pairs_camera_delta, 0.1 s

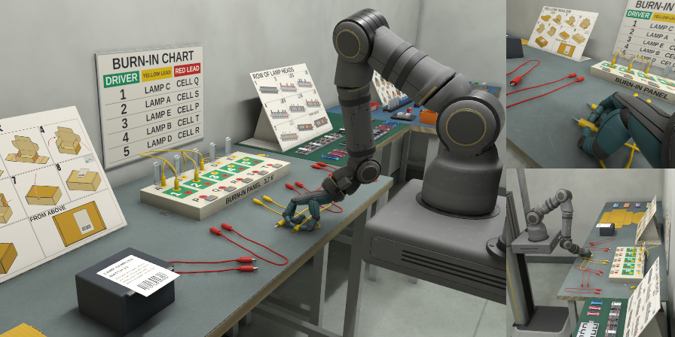R 99 145 1136, -32 93 -16, -87 -22 45, 3, tips 15 27 90, 15 48 92, 5 37 63. Base. Camera 499, 2 -95 -32

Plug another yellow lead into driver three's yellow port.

position x=+0 y=+0 z=+0 grip=-3 thumb thumb_x=+1 thumb_y=+10 thumb_z=-5 index index_x=+2 index_y=-9 index_z=-6 middle middle_x=+0 middle_y=+0 middle_z=-2
